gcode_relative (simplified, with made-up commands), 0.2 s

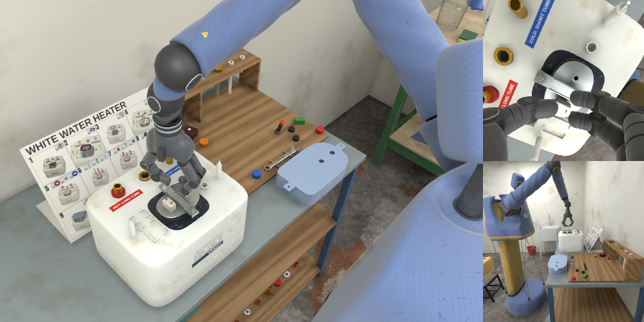R 627 95 276, -2 -1 -100, -88 -47 2, 13, tips 0 -19 158, 15 17 160, -15 17 160. Base. Camera -12 527 1113, 50 -52 -70, -67 -74 7

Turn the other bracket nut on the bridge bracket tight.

G91 G1 X8.4 Y0.8 Z-2.6 A0.4 B-0.2 C12.8 S13.1
